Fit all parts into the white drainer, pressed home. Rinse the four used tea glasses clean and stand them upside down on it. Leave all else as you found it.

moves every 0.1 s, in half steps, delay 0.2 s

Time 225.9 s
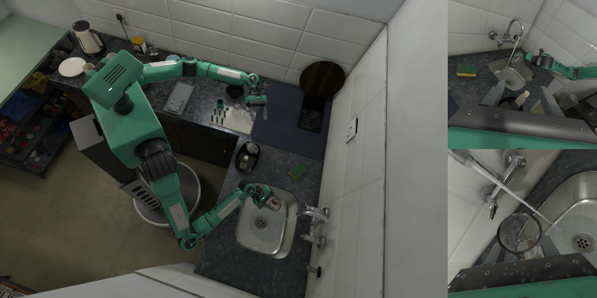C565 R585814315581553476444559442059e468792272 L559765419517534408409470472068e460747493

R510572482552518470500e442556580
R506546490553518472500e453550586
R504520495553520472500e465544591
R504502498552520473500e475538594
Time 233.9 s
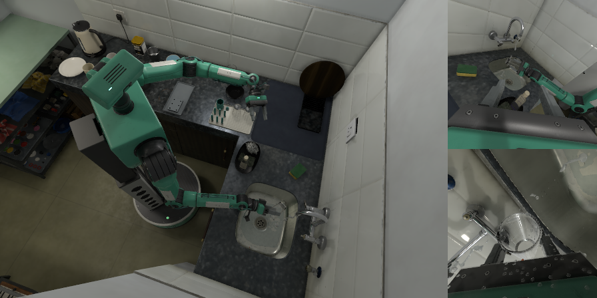C565 R591833308595524481488587548059e445815323 L559765418517535408409470472068e460747493

R492524503447478525500e516478416
R492522503448480524500e522476424
R492522503448478524500e529472423
R492522503448478527500
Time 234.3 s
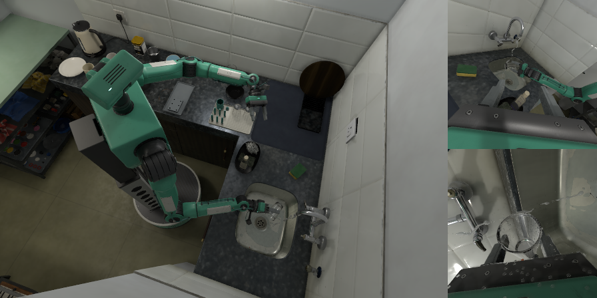C565 R589839309592535484466594507059e447811304 L559765418517535408409470472068e460747493

R493522502448478524500
R494528495448476521500
R498532490449474520500
R502534486449474520500
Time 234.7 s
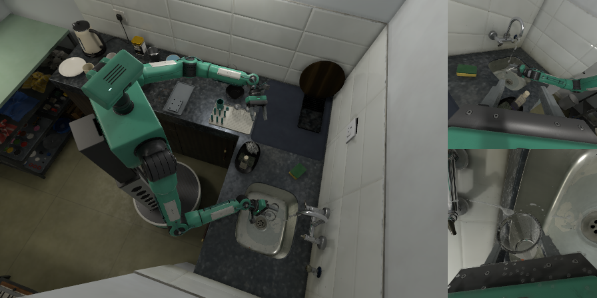C565 R588845309588545483452580464059e453805288 L559765418517535408409470472068e460747493

R502534486448472518500
R502536486448472518500
R505536485449474520500
R524530481457478516500
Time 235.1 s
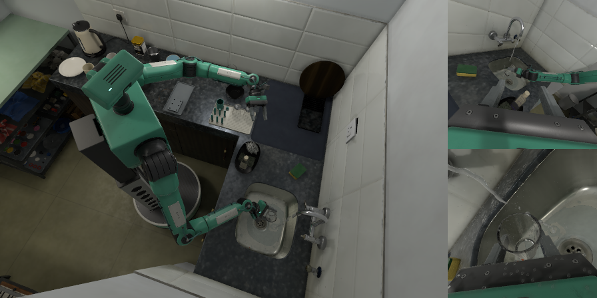C565 R588853306584550481454550427059e462797277 L560765418517535408409470472068e460747493

R546522477467482511500
R566512475481490507500
R570504476
R542498488
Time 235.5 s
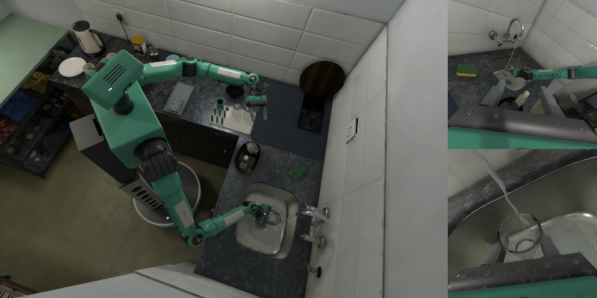C565 R596860301582553479463520409059e474792275 L559765418517535408409470472068e460747493

R511494496
hold
hold
hold
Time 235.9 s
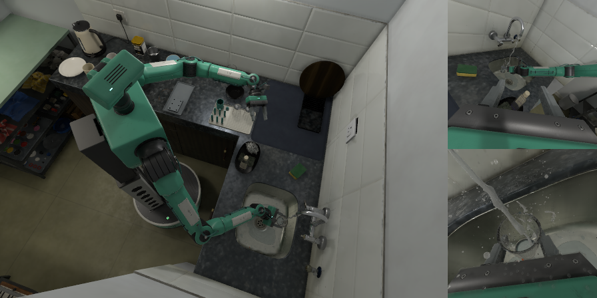C565 R605861299581554478463519409059e482791278 L560765418517535408409470472068e460747493

hold
hold
hold
R496496502
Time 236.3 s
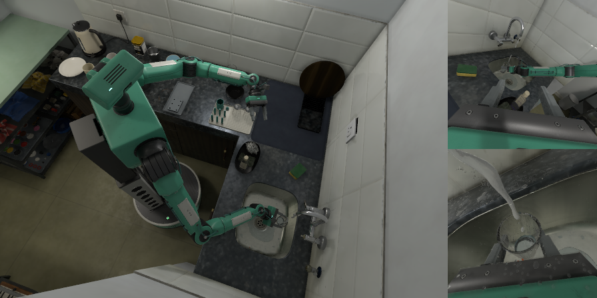C565 R605861299581554478463519409059e482791278 L560765418517535408409470472068e460747493

hold
hold
hold
hold
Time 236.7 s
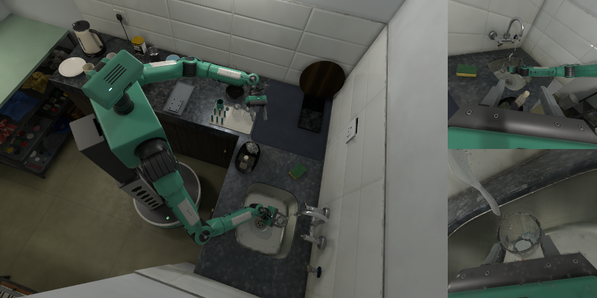C565 R604861299581554478463519409059e482791278 L559765418517535408409470472068e460747493

hold
hold
hold
hold
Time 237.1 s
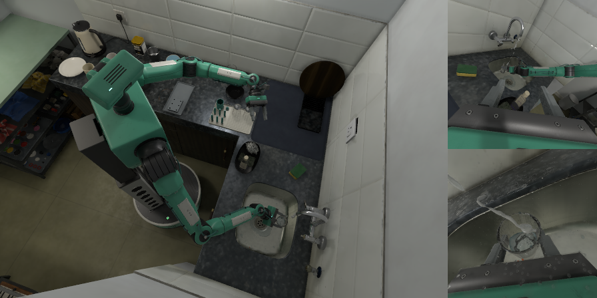C565 R604861299581554478463519409059e482791278 L560765418517535408409470472068e460747493

hold
hold
hold
hold
